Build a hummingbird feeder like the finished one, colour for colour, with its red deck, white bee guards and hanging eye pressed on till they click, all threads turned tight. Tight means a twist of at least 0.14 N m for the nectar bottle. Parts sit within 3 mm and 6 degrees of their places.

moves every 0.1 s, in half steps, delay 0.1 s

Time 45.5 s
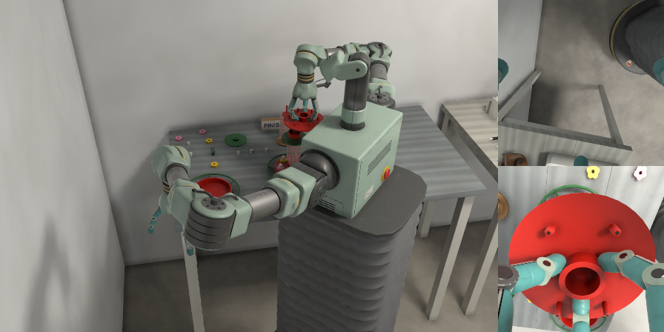C537 R542767673501600500483500401037t500475646i523514646m476514646e608719696 L447758515500600500559500581142t500582647i571459647m429459647e476690451

R368496458502488501500
R369502457500490503500
R372512456499490502500t500520491i474486485m527486485
R376526457499490502500
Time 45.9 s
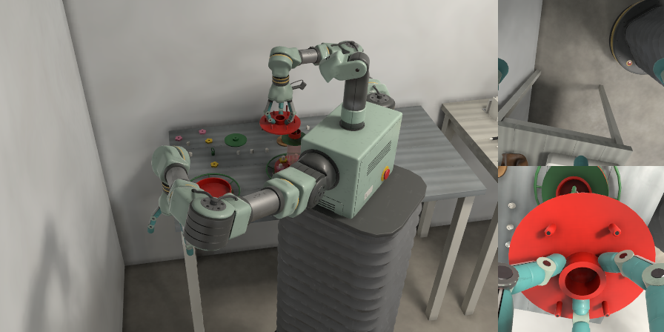C537 R520766667501600500490501401037t500475646i523514646m476514646e583718696 L447758515500600500559500581142t500582647i571459647m429459647e476691451

R383546458500488500500
R392564459502488501500
R400582463502488501500
R406592465500488503500
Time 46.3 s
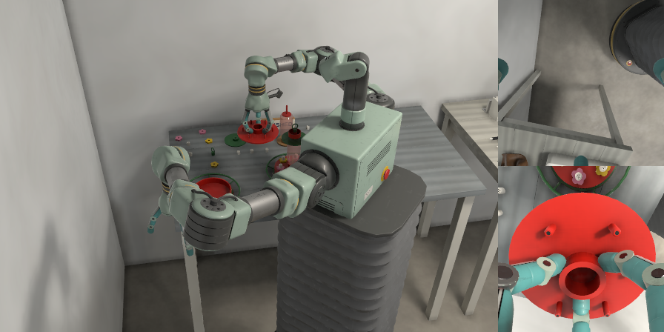C537 R500772660501600500496500400037t500475646i523514646m476514646e562721691 L447758515500600500559500581142t500582647i571459647m429459647e476691451

R410598466500488503500
R412598467500490503500
R411598464500490503500
R411598464499490502500
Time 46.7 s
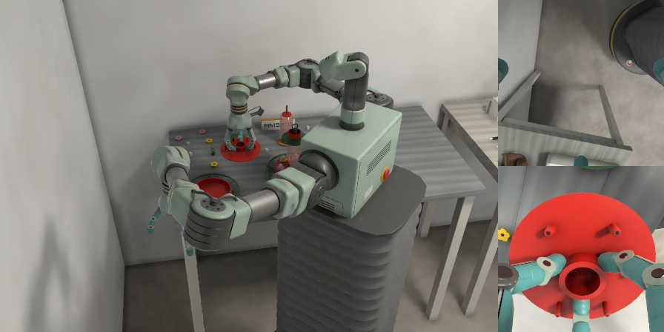C537 R484788654501600500502500400037t500475646i523514646m476514646e548731683 L447758515500600500559500581142t500582647i571459647m429459647e476691451

R410600463499488502500
R411598464500488500500
R419592467502490501500
R428580472502492501500
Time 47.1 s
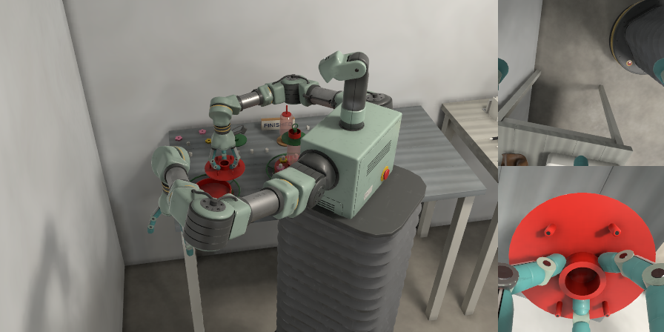C537 R469805648501600500509500400037t500475646i523514646m476514646e535740672 L447758515500600500559500581142t500582647i571459647m429459647e476691451

R446560478500494503500
R465540486500494503500
R483518492
hold
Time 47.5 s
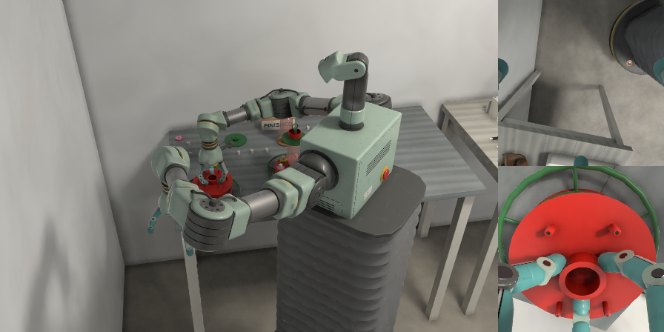C537 R458817644501600500513500401037t500475646i523514646m476514646e526746661 L447758515500600500559500581142t500582647i571459647m429459647e476690451

hold
hold
hold
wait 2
R504496501
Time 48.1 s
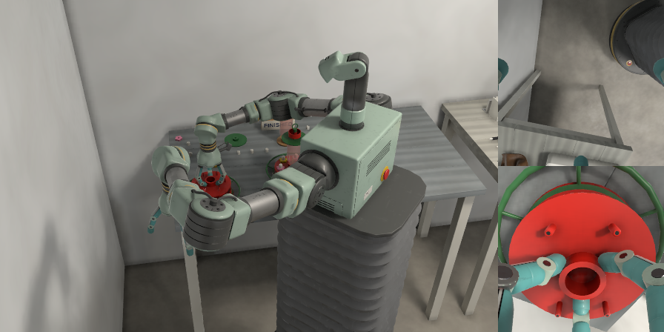C537 R457818643500600500514500401037t500475646i523514646m476514646e526747659 L447758515500600500559500581142t500582647i571459647m429459647e476690451

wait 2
R505506504
R505518504i473487485m528487485
R506526505500502500500
R505526504
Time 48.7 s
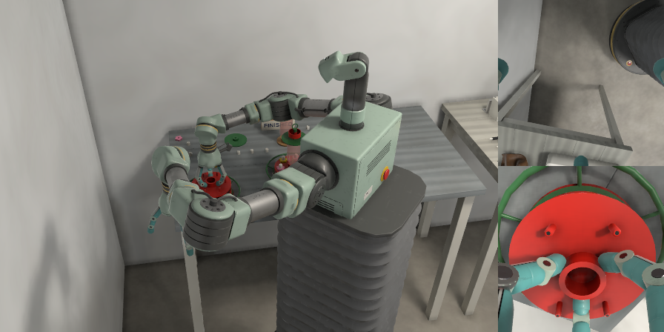C537 R458819644500600500514500401037t500475646i523514646m476514646e526748659 L447758515500600500559500581142t500582647i571459647m429459647e476690451

R505520504
R503518502
R504514501
R503512500
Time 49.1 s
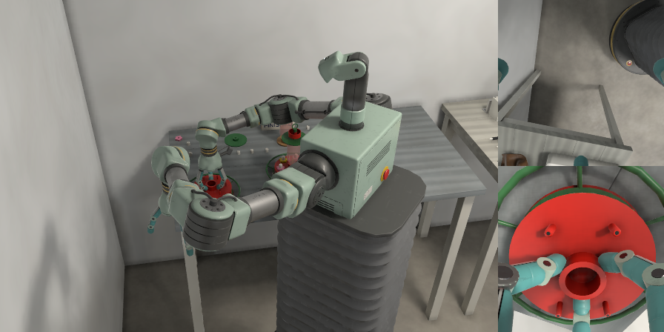C537 R458824644500600500513500401037t500475646i523514646m476515646e526750658 L447758515500600500559500581142t500582647i571459647m429459647e476690451

hold
R503502500
hold
hold
R503508500
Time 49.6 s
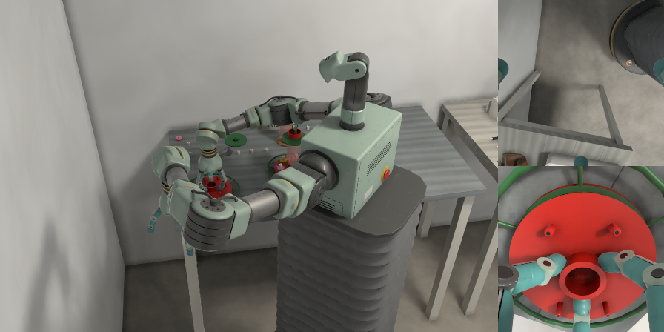C537 R458825644500600500513500401037t500475646i524514646m476515646e526751658 L447758515500600500559500581142t500582647i571459647m429459647e476690451

R502516501
R502524501
R503532502t500519492m526486486
R503536502t500520491i474485487m525484487
hold
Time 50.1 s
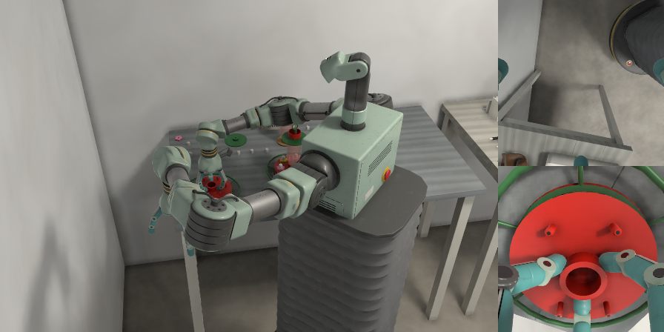C537 R458825645500600500512500401037t500476646i524514645m477515645e525751657 L448758515500600500559500581142t500582647i571459647m429459647e476690451

R502526501
R504516501
R504506501
R504496501
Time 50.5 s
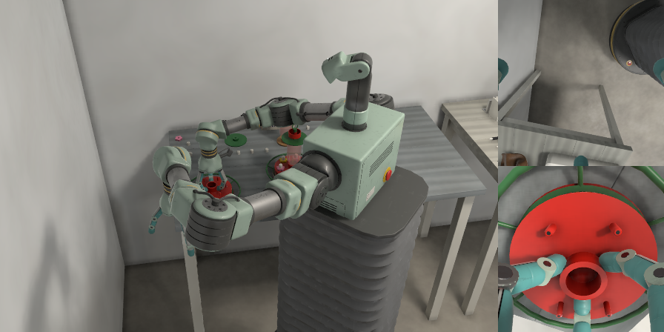C537 R458825645500600500513500401037t500476646i524514645m477515645e525751656 L448758514500600500559500581142t500582647i571459647m429459647e476690452

R506488499
R506484499
R506482499
hold
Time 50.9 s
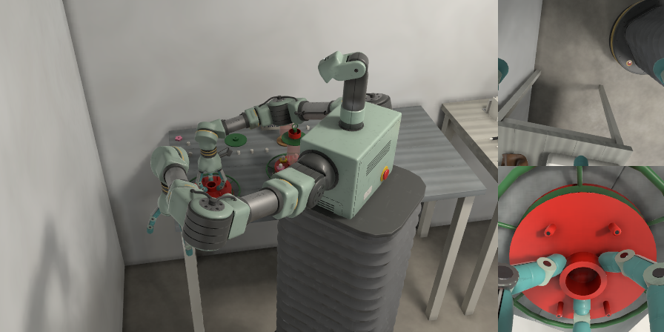C537 R457825645500600500513500401037t500475646i524514646m476515646e526751658 L447758515501600500559500581142t500582647i571459647m429459647e476690451

hold
hold
hold
R503496500
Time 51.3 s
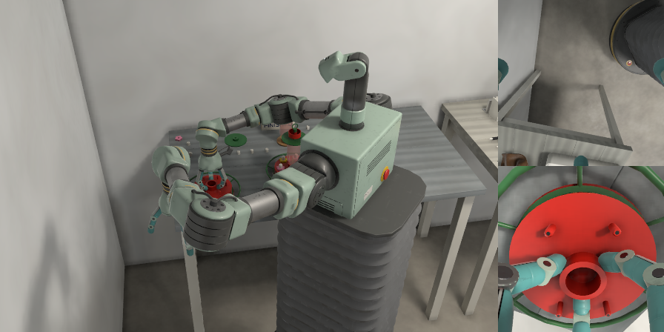C537 R458823645500600500513500401037t500475646i524514646m476514646e526750658 L447758515500600500559500581142t500582647i571459647m429459647e476690451

R503500500
R504504498
R506508499
hold
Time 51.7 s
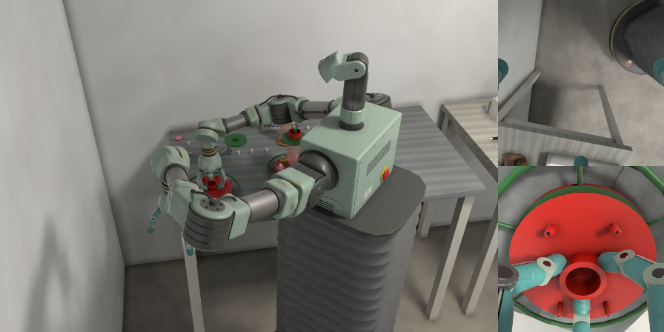C537 R458824645500600500513500401037t500475646i524514646m476514646e526750658 L447758515500600500559500581142t500582647i571459647m429459647e476690451

R504502501
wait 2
R503496500
Ri474485486m526485486
hold
R503498500t500515493i480489490m520489490
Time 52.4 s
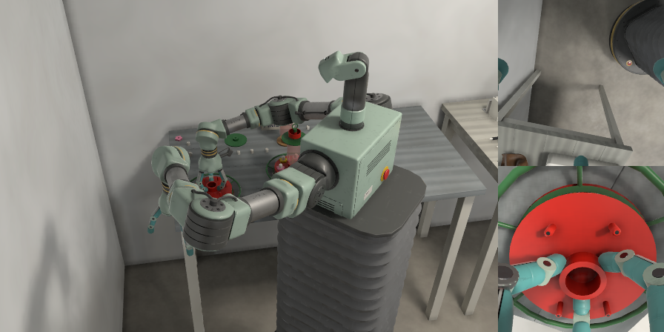C537 R458825645500600500513500401037t500475646i524514646m476515646e526751658 L447758515500600500559500581142t500582647i571459647m429459647e476690451

Rt500505498i493496498m507496498
Rt500499500i501500500m499500500
Rt500498500i502501500m498501500
Rt500497500i502502500m497501500
Rt500497500i503502500m497502500
Rt500491500i507505500m492504500
Ri508505500m491504500
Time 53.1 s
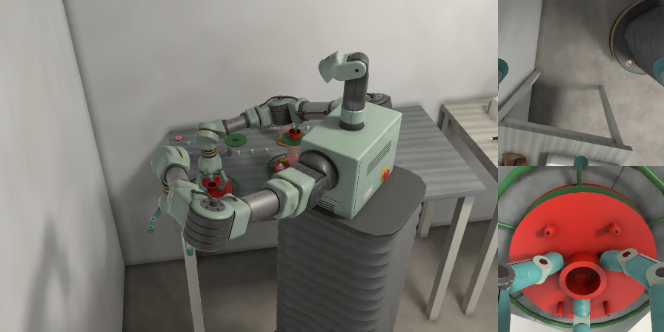C537 R458825645500600500513500401044t500471646i527515646m474516646e526751658 L447758515500600500559500581142t500582647i571459647m429459647e476690451

Ri508505501m491504501
Ri506504501m493503501
R503496500i505503501
R504488501m496502501
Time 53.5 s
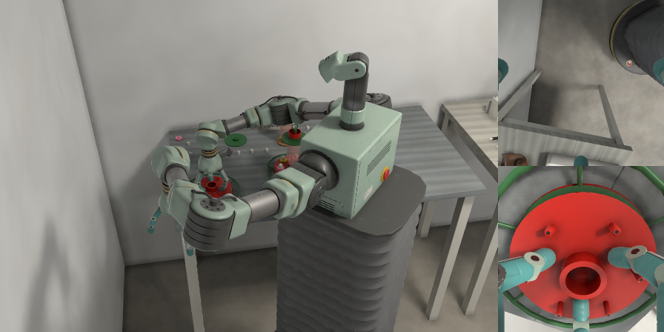C537 R458825645500600500513500401060t500463646i534519646m466519646e526751658 L447758515500600500559500581142t500582647i571459647m429459647e476690451

R506474502
R515454507500504500500i498499500m501500500
R528438516500508500500i496497500m504498500
R550434534500514500500i495497500m505497500
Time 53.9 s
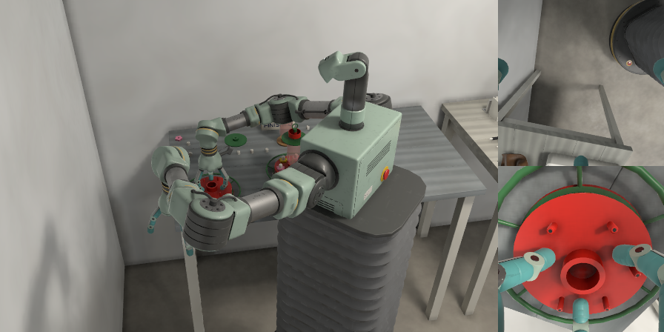C537 R458822645500600500513500401065t500463646i537521647m463521647e526749659 L447758515500600500559500581142t500582647i571459647m429459647e476690451

R569436551500520500500
R587446570500524500500
R595456586500526500500
R596462598500526500500
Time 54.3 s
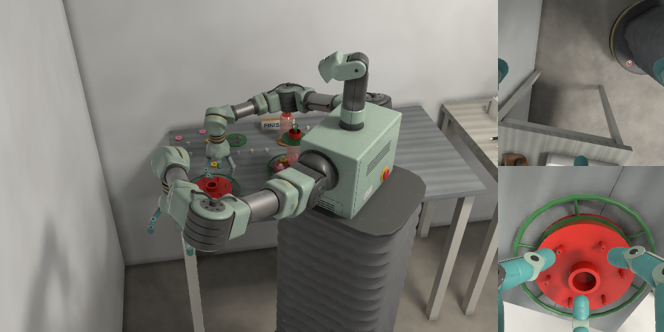C537 R465813650500600501505501400058t500463646i532519647m467519647e535744671 L447758515500600500559500581142t500582647i571459647m429459647e476690451

R594466604498528499500
R590464606498528499500
R588464609498528499500e589486551
R587464610500526500500e588484546
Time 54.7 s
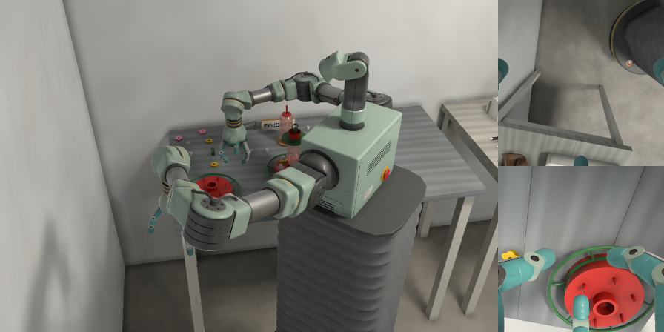C537 R482806668500600500488500401058t500463646i532519647m468518647e551741683 L447758515500600500559500581142t500582647i571459647m429459647e476691451

R587466610500526500500
R589466607500526500500
R591464604500528500500
R599466597500528500500
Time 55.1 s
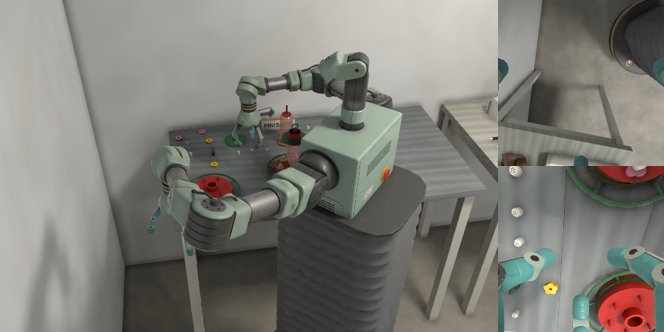C537 R496801686500600500473500404058t500463646i532518647m468518647e566738691 L447758515500600500559500581142t500582647i571459647m429459647e476691451

R605466589500528500500
R614466578500526500500
R620466568500526500500
R627472548500526500500
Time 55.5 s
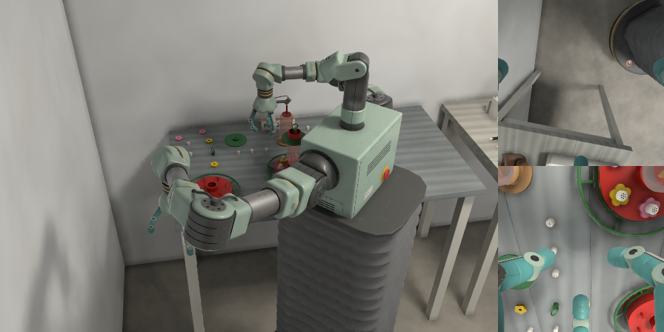C537 R512796701500600500458500409058t500463646i532518647m468518647e583734695 L447758515500600500559500581142t500582647i571459647m429459647e476691451

R632480532500528500500
R634498510500528500500
R631516498500528500500
R622544483501528498500
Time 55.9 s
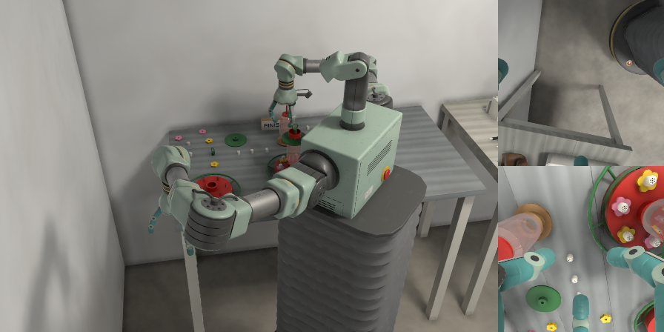C537 R533792708499600500445500417058t500463646i532518647m468518647e603731696 L448758515500600500559500581142t500582647i571459647m429459647e476691451

R611566475501528498500
R599586468498526499500
R588598465498526499500
R578596464500524500500
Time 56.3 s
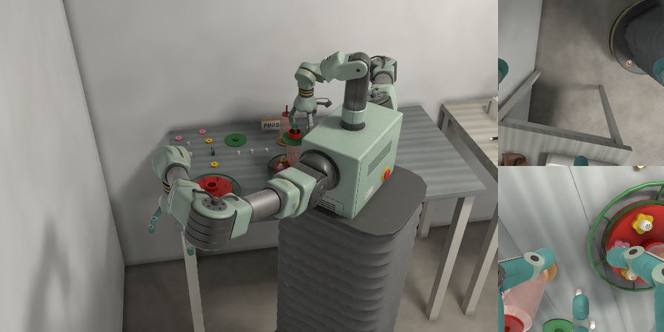C537 R551802705500600501432501426058t500463646i532518647m468518647e620733692 L448758515500600500559500581142t500582647i571459647m429459647e476691451

R567588466500522500500
R552566472500518500500
R534544479
R520522488500506500500
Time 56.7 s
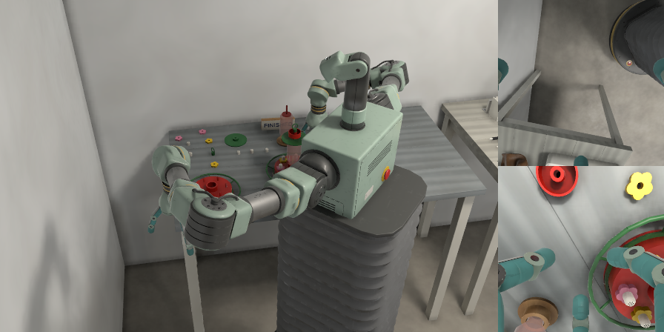C537 R563817700500600500424500436058t500463646i532518647m468518647e629735689 L448758515500600500559500581142t500582647i571459647m429459647e476691451

hold
hold
hold
hold
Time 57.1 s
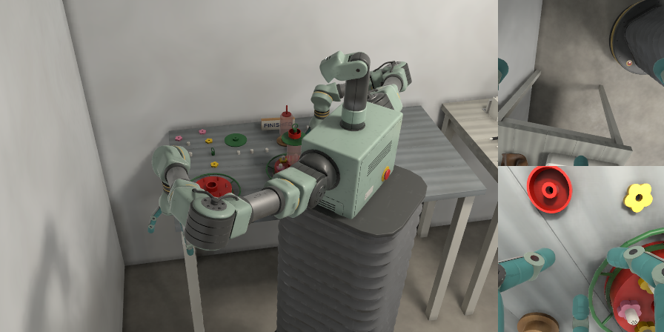C537 R565820698500600500422500438058t500463646i532518647m468518647e630735688 L448758515500600500559500581142t500582647i571459647m429459647e476691451

hold
hold
R498498499
hold
hold
R501498498
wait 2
R503520500t500504501i495497500m505497500
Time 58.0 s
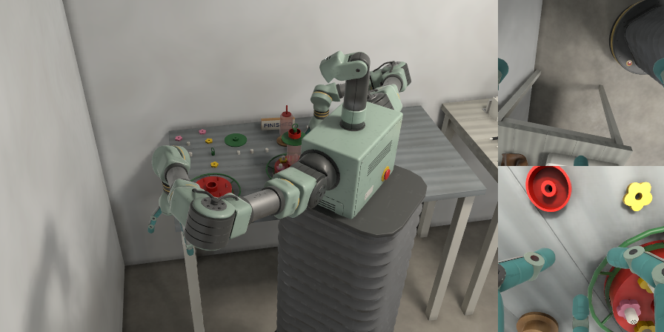C537 R565820698500600500422500438058t500463646i532518647m468518647e630735689 L448758515500600500559500581142t500582647i571459647m429459647e476691451

R503540500
R501554498t500504501i495497500m505497500
R498554496t500501499i498499499m502499499
R493540492t500509497i490494496m511494496
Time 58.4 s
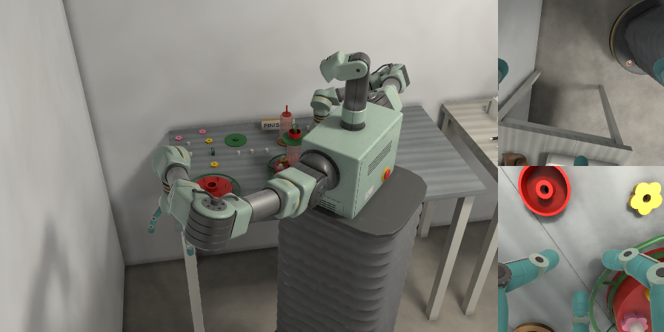C537 R565826698500600500422500438048t500467647i527516647m473516647e629738689 L448758515500600500559500581142t500582647i571459647m429459647e476691451

R487526487t500503500i498499500m502499500
R481510482t500508498i491495497m509495497
R474504478t500499501i503502502m497502502
R470500474
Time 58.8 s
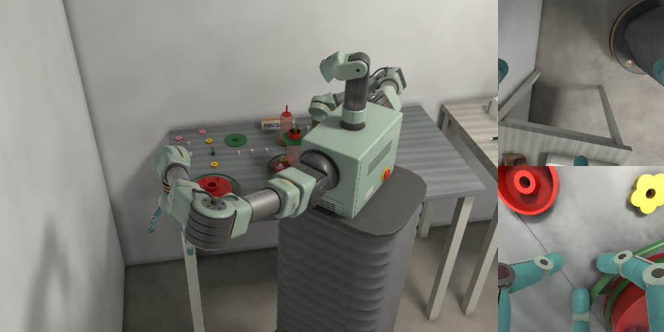C537 R563831696500600500422500438034t500474645i521512645m479511645e626741689 L448758515500600500559500581142t500582647i571459647m429459647e476691451

R466498471i505504502m495504502
R466498471t500498501m496504502e471508508
R471496475i503503501
R478498480m498503501
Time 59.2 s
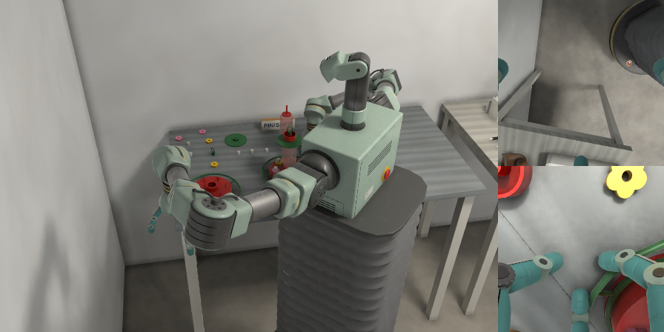C537 R557831692500600500422501438041t500471647i525514646m475514647e622743690 L448758515500600500559500581142t500582647i571459647m429459647e476691451

R485496486
R496492495m499502500
R504482501
R512462507i499500500
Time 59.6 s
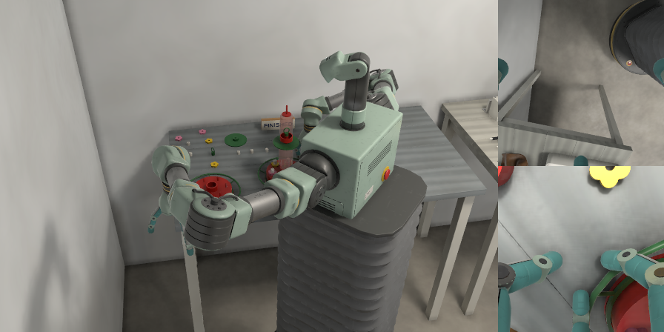C537 R555831690500600500422501438045t500471647i527516647m473516647e619744690 L447758515500600500559500581142t500582647i571459647m429459647e476691451

R515446509i498499500m501499500
R514450508m502499499
hold
hold
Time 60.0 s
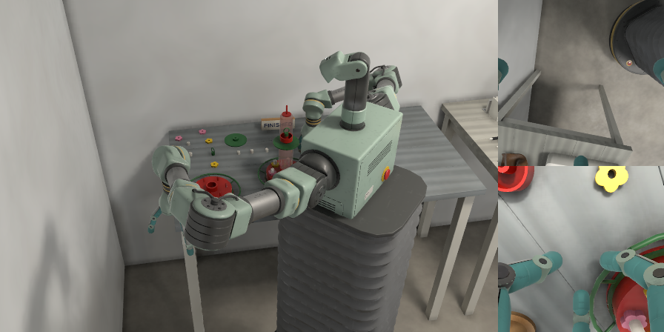C537 R557823692500600500422500438043t500471647i525515647m474515647e622740690 L448758515500600500559500581142t500582647i571459647m429459647e476691451

Rm500499500
hold
hold
R509498507
R518498519
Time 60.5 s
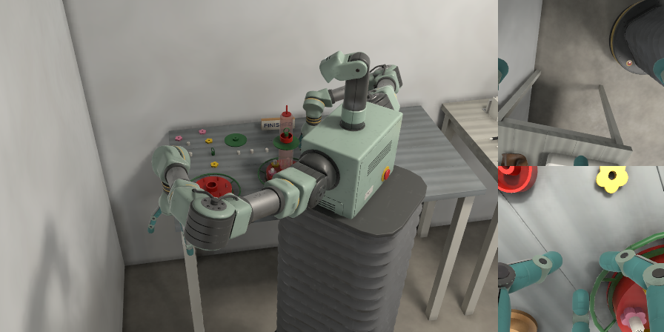C537 R557823692500600500422500438042t500471647i525515647m475514647e623739690 L447758515500600500559500581142t500582647i571459647m429459647e476691451

R535496540
R550496559
R566494581
R574494593
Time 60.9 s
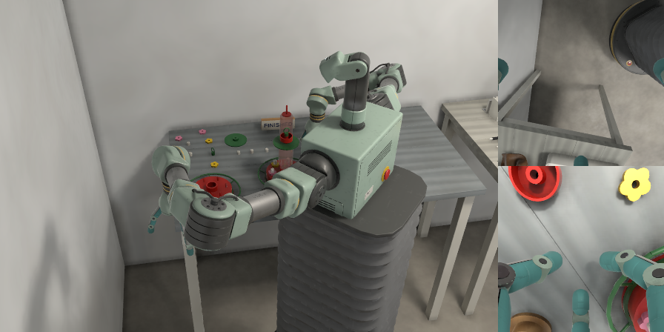C537 R562823698501600500422500438042t500471647i525515647m475514647e626738690 L447758515500600500559500581142t500582647i571459647m429459647e476691451

R576494594
R569494584
R554494564
R537494544
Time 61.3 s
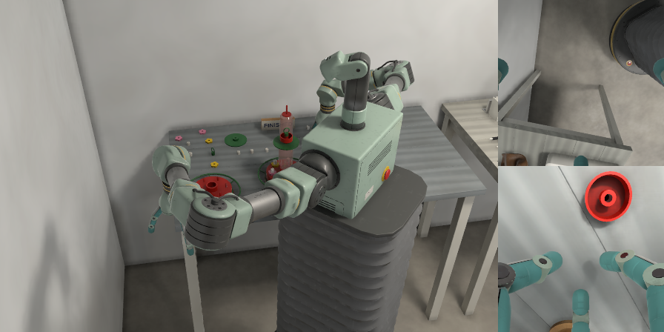C537 R574822713500600500422500438042t500471647i525515647m474514647e632734688 L448758515500600500559500581142t500582647i571459647m429459647e476691451

R520496523
hold
hold
hold
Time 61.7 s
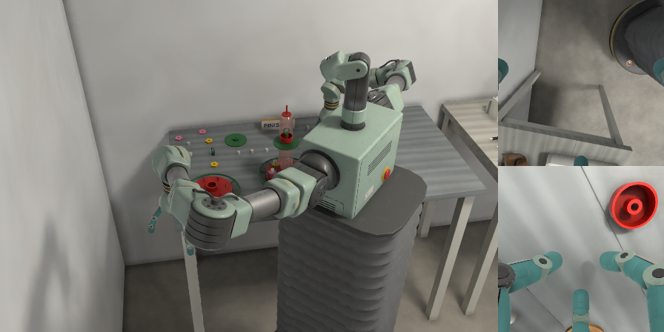C537 R577822718500600500422500438042t500471647i525515647m474514647e633733687 L448758515500600500559500581142t500582647i571459647m429459647e476691451

hold
B501507496
B503518488
B506532478
B508544470
B510555464
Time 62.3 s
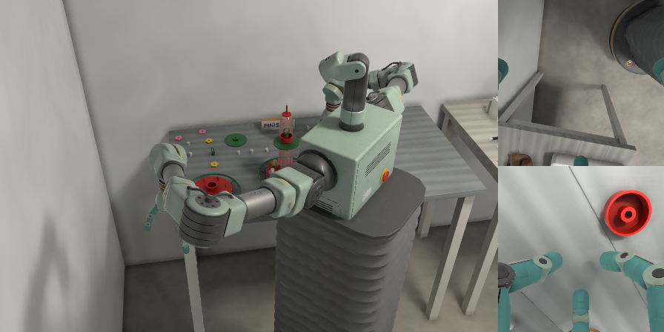C537 R579823714500600500420500440042t500471647i525515647m474514647e633733681 L443757516500600499561501579142t500582647i571459647m429459647e469691450

B511561460
B512564457
R504500501 B512563457
B511559460
